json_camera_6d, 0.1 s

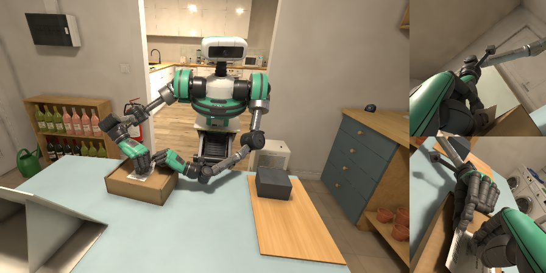R -242 131 753, 9 92 37, 90 8 -43, 0, tips 14 47 122, 21 54 125, 3 49 125, -13 51 121, -27 53 109. L -212 102 779, -94 23 25, 31 88 37, 0, tips 16 -35 125, 16 -55 125, 6 -45 63, -10 -43 56, -22 -42 51. Base. Camera 1341, 4 -90 -43
{"right": {"position": [-0.242, 0.131, 0.753], "rotation": [0.427, -0.372, 0.824, 0.900, 0.082, -0.429], "gripper": 0.000, "thumb": [0.014, 0.047, 0.122], "index": [0.021, 0.054, 0.125], "middle": [0.003, 0.049, 0.125], "ring": [-0.013, 0.051, 0.121], "little": [-0.027, 0.053, 0.109]}, "left": {"position": [-0.212, 0.102, 0.779], "rotation": [0.133, -0.422, 0.897, 0.306, 0.878, 0.368], "gripper": 0.000, "thumb": [0.016, -0.035, 0.125], "index": [0.016, -0.055, 0.125], "middle": [0.006, -0.045, 0.063], "ring": [-0.010, -0.043, 0.056], "little": [-0.022, -0.042, 0.051]}, "base": [0.000, 0.000, 0.000]}

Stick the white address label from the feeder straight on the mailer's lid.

{"right": {"position": [-0.243, 0.140, 0.758], "rotation": [0.425, -0.378, 0.823, 0.901, 0.091, -0.424], "gripper": 0.000, "thumb": [0.017, 0.061, 0.116], "index": [0.020, 0.042, 0.121], "middle": [0.004, 0.045, 0.123], "ring": [-0.013, 0.051, 0.121], "little": [-0.027, 0.053, 0.109]}, "left": {"position": [-0.204, 0.103, 0.779], "rotation": [0.132, -0.424, 0.896, 0.308, 0.877, 0.369], "gripper": 0.006, "thumb": [0.016, -0.031, 0.124], "index": [0.015, -0.061, 0.125], "middle": [0.006, -0.044, 0.067], "ring": [-0.010, -0.042, 0.059], "little": [-0.022, -0.041, 0.054]}, "base": [0.000, 0.000, 0.000]}
